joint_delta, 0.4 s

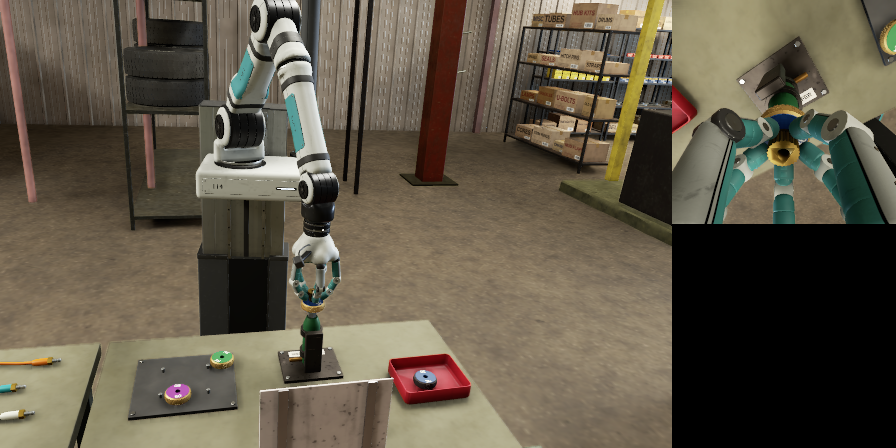R joints -26 31 118 0 30 -166, 472 202 200, 0 0 -100, -98 -20 0, 25, tips 0 -21 146, 20 -6 146, 12 16 147, -12 17 147, -20 -7 147. Torso joints 892. Base. Camera 1567 128 786, -93 10 -35, 8 99 6

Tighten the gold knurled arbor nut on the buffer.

R500500499499503725483t500505498i492502497m494493496r505493496l510503496 B500500500
